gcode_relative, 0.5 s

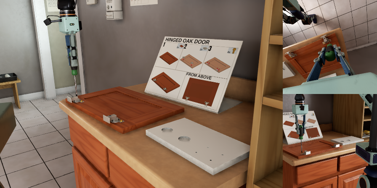R 274 508 192, 1 -2 -100, -31 95 -3, 31. Base. Camera 319 -657 378, 20 93 -29, 98 -22 -3

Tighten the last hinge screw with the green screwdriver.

G91 G1 X2.8 Y-1.4 Z-0.4 A0.8 B-1.2 C-61.7 S22.5
